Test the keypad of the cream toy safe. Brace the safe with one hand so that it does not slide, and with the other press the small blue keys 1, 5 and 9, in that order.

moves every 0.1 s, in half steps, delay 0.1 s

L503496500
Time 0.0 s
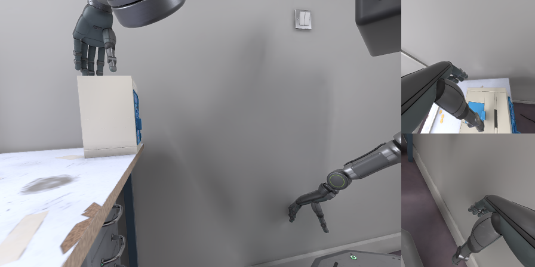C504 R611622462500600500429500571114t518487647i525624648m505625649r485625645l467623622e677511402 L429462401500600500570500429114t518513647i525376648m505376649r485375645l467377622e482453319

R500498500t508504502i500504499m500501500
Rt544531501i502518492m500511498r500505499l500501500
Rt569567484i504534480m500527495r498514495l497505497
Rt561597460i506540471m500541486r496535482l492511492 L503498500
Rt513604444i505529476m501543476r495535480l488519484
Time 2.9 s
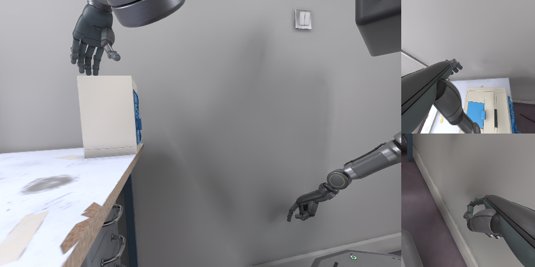C504 R611622462500600500429500571000t539593613i535631644m506548576r488545570l474545565e677511402 L429462401500600500570500429114t517543625i525346625m505345626r485345622l463350598e482453319

R500470500e498470503 Le510492500
R500464500e499464502 L503500500e513488500
R502458501e499458502 Le516486499
R503452500e499452502 Le518484499
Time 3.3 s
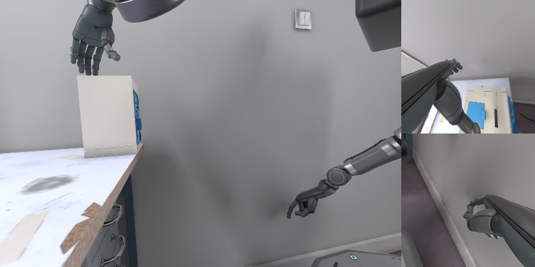C504 R611617462500600500429500571000t539593613i535631644m506548576r488545570l474545565e677506402 L429462401500600500571500429114t517543625i525346625m505345626r485345622l463350598e483451319

R503448500e499448502 Le520480500
R501444498e499446502 Le520478500
R500444500e499446502 Le520478500
R500444500e499446502 Le522478501
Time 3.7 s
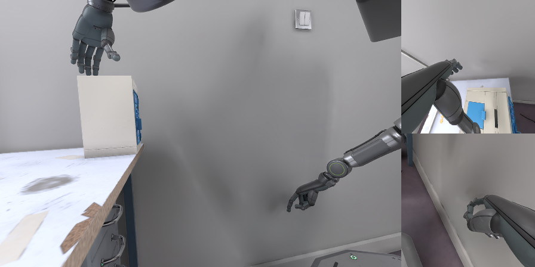C504 R611609462500600500429500571000t539593613i535631644m506548576r488545570l474545565e677498402 L429463401500600500570500429114t517543625i525346625m505345626r485345622l463350598e486448318

R502446501e499446502 Le522478501
R502448501e498448503 Le520478503
R503452500e498452503 L504496501e519478502
R503456500e498456503 Le518480503
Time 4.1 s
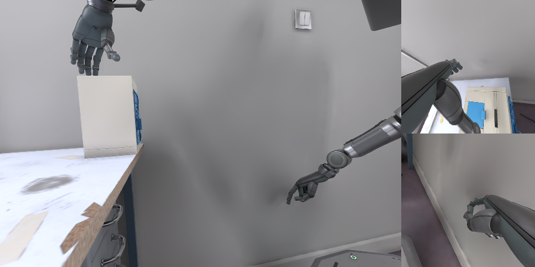C504 R611600462500600500429500571000t539593613i535631644m506548576r488545570l474545565e677489402 L429463401500600500570500429114t517543625i525346625m505345626r485345622l463350598e489444318

R501462498e499462502 L503496500e513482502
R500470500e499470502 Le510486503
R500478500e499480502
R502484501e499488502
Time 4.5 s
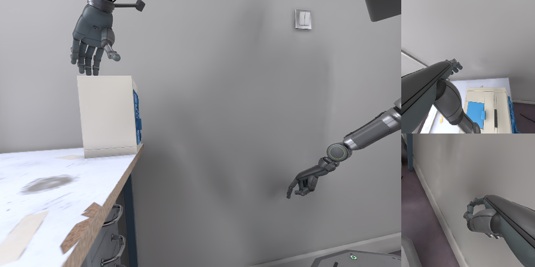C504 R611594462500600500429500571000t539593613i535631644m506548576r488545570l474545565e677483402 L429463401500600500570500429114t517543625i525346625m505345626r485345622l463350598e492441318

hold
hold
hold
hold
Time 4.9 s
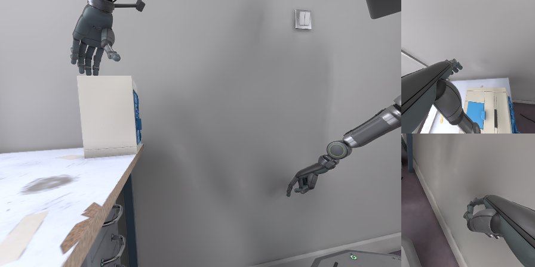C504 R611592462500600500429500571000t539593613i535631644m506548576r488545570l474545565e677481402 L429463401500600500570500429114t517543625i525346625m505345626r485345622l463350598e492440318

L506494499500494503500t501496503i500503504m500504504r500503503l501503503
L507492498500488503500t501493506i500507507m500507507r500507507l502505507
L512494494500476503500t500490509i500510509m500510509r500510509l503508509
L513494492500468503500t500489509i500511509m500511509r500511510l502507508
L517496490502460504500i500505504m500505504r500505504l502507508
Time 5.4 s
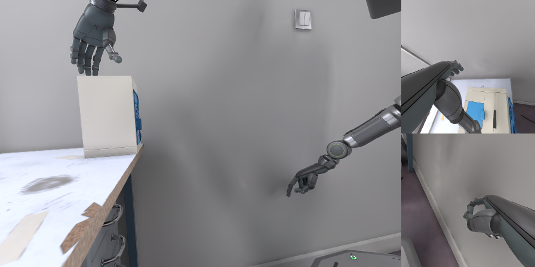C504 R611592462500600500429500571000t539593613i535631644m506548576r488545570l474545565e677481402 L429462401499600500575501433114t518537631i525352632m505352633r485351628l465355604e493441318

L517496490501454506500t500498502i500504504m500505504r500505504l501503503
L518496489501452506500i500503503l500503503
L518496489501452506500t500501499l500501501
R500500500 L518496489501452506500t500499500i500502501
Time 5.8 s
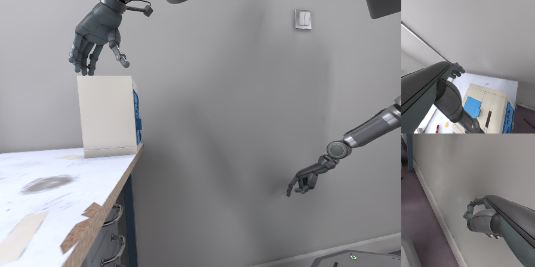C504 R611592462500600500429500571000t539593613i535631644m506548576r488545570l474545565e677481402 L431462399497600501589503454114t518531637i525359638m505359639r485359634l467363612e496445320

L518496489501450506500t500498501
L518498489501450506500i500501500m500501500
L518498489501452506500t500498501i500499500m501500500
L518498489499452504500i500499500m500499500
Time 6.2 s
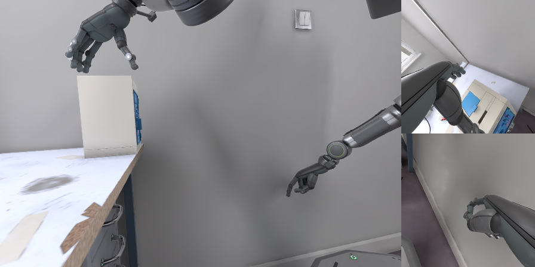C504 R611592462500600500429500571000t539593613i535631644m506548576r488545570l474545565e676481402 L434462397493600501598507480114t518529637i525361639m505360640r485360635l467363612e500451326

L518498489499452504500m500499500
L519500492499456504500
L515500494499462504500
L511500496500470503500
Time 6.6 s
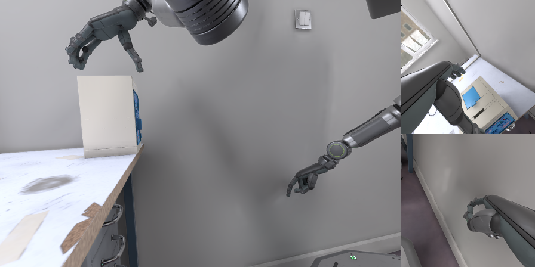C504 R611592462500600500429500571000t539593613i535631644m506548576r488545570l474545565e676481402 L436462395491600499599509508114t518528638i525360639m505360640r485360635l467363612e504455333

L508500496499478502500
hold
hold
hold
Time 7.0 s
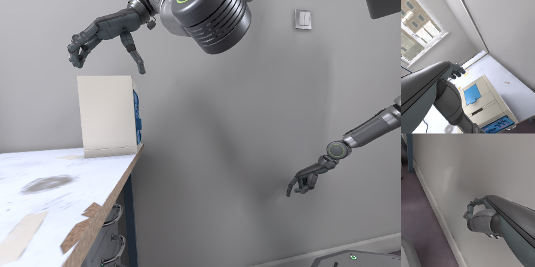C504 R611592462500600500429500571000t539593613i535631644m506548576r488545570l474545565e676481402 L437463394490599498597511522114t518528638i525360639m505360640r485360635l467363612e506456338

L504496501500500500500
hold
hold
L503498500
hold
L504496498
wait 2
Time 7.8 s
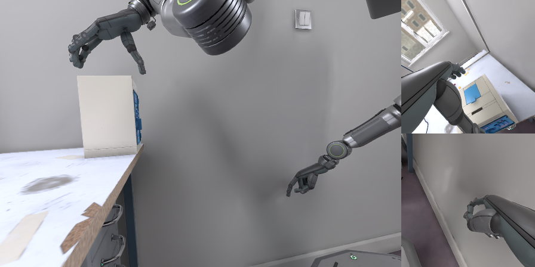C504 R611592462500600500429500571000t539593613i535631644m506548576r488545570l474545565e676481402 L437463394490599498597510522114t518528638i525360639m505360640r485360635l467363612e506457338

hold
L503508500i500501500m500501500
L502520501
L503536500
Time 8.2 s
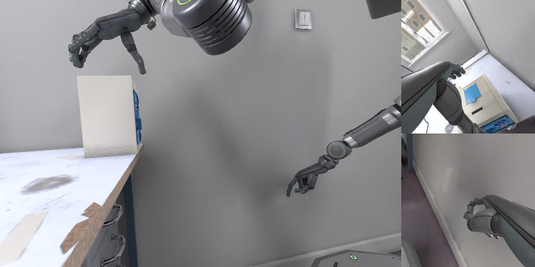C504 R611592462500600500429500571000t539593613i535631644m506548576r488545570l474545565e676481402 L438463394490599498597511522114t518528638i525361639m505360640r485360635l467363612e506457338

L503548500
L503554500
L502554501t500498501i500501501m500501501r500501501l500503502
L503544500t500495504i500504504m500505504r500505504l500506505
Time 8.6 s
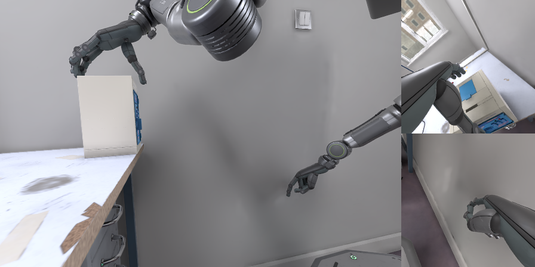C504 R611592462500600500429500571000t539593613i535631644m506548576r488545570l474545565e676481402 L437471394490599498597510522114t518528638i525361639m505361640r485360635l467363612e510460338

L503532500t500492506i500508506m500508506r500508506l500508506
L503516500t500490507i500511507m500510507r500510507l500510507
Lt500491505i500512506m500511506r500511506l500510507
Lt501497501i500503501m500511504r500511504l500509506
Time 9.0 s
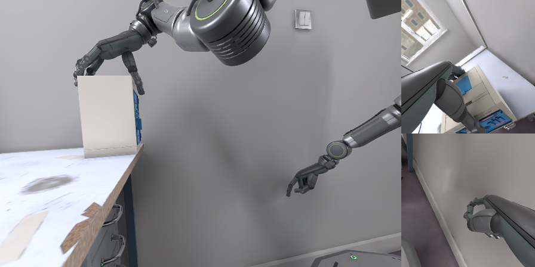C504 R611592462500600500429500571000t539593613i535631644m506548576r488545570l474545565e676481402 L437476394490599498597511522114t517521644i525367644m505370646r485369642l467374620e513462337

Lm500506502r500506502l500503502
Lt501486505i500509504m500501500r500499500l500502501
Lt500485505i500509504r500502501
Lr500499500
